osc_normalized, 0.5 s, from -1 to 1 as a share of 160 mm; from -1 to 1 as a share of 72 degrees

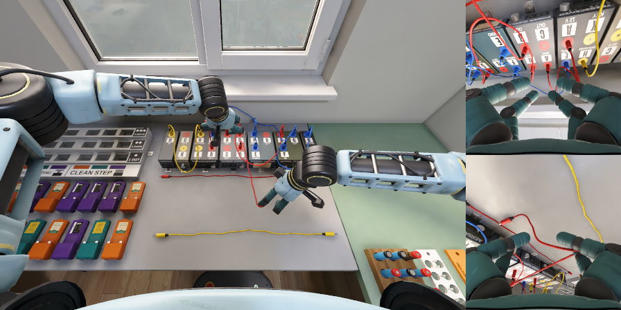R 369 -135 110, 16 20 -97, -79 62 0, 32, tips 19 -24 109, 19 24 109, -19 57 131, -19 -59 131. L 577 26 197, 47 -9 -88, 17 98 -1, 32, tips 19 24 109, 19 -24 109, -19 -16 131, -19 16 131. Base. Head 0 53. Camera 128 -1 636, 60 0 -80, 0 -100 0

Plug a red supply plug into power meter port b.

[-0.014, -0.014, 0.130, 0.002, -0.002, -0.002, 0.43, 0.000, 0.000, 0.000, 0.000, 0.000, 0.000, 0.000, 0.000, 0.000, 0.000, 0.000, 0.000, 0.000, 0.000, 0.000, 0.000, 0.000, 0.000, 0.43, 0.000, 0.000, 0.000, 0.000, 0.000, 0.000, 0.000, 0.000, 0.000, 0.000, 0.000, 0.000, 0.000, 0.000, 0.000, 0.000, 0.000]
